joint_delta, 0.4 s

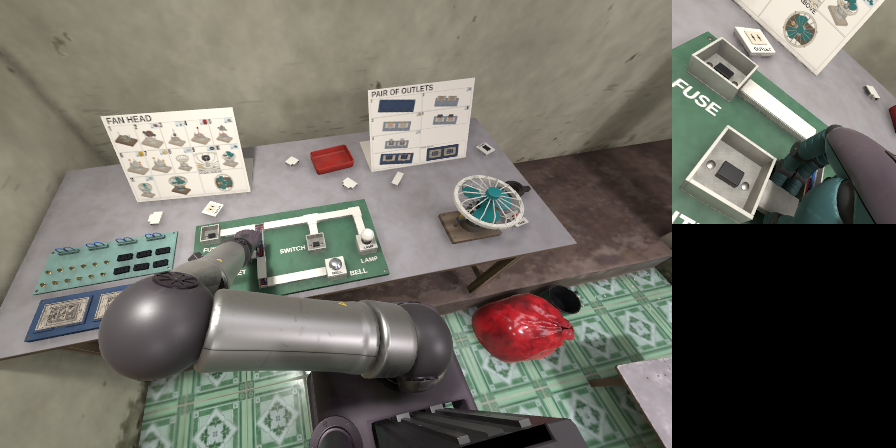R joints -81 59 -40 105 14 4 50, 442 337 853, 0 1 -100, 100 0 0, 20, tips 14 27 124, 23 62 125, 4 62 124, -10 43 56, -22 42 51. Torso joints 736. Base. Camera 11 143 1608, 54 -11 -84, -20 -98 0

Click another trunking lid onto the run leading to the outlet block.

R502498502498500503499509t500494499i500506500m500506500r500500500l500500500 B500500500
